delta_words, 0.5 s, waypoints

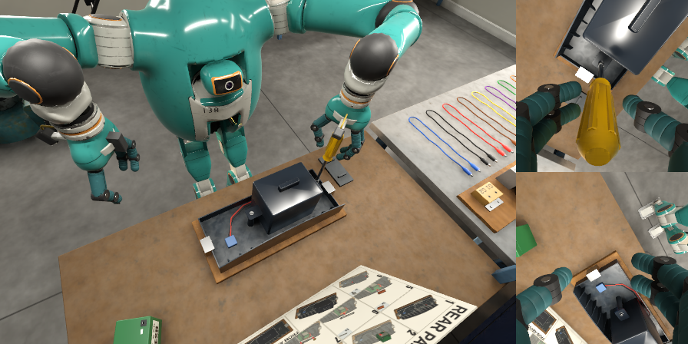R -235 434 259, 0 100 0, 4 0 100, 55, tips 0 -37 146, 12 35 147, -12 35 147. L 207 472 394, 1 100 0, -87 0 50, 38, tips 0 28 145, 12 -27 147, -12 -28 147. Base. Camera 742, 5 83 55, 100 -6 0

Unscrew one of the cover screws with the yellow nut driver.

R right 0 open 1t500500500i500500500m500500500 L right 1 away 2 cw 56 open 1t500500500i500500500m500499500 B500500500
